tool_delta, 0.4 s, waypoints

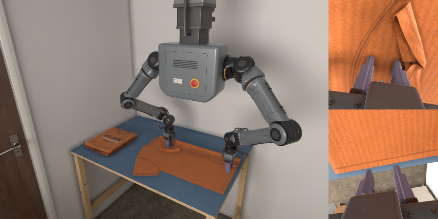R 372 810 1086, 1 100 0, 55 -1 84, 37. L 27 871 1467, 0 100 0, -54 0 -84, 34. Base. Camera 892, 0 37 93, 100 1 0

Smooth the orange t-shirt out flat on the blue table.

R500500500 L509660496 B500500500
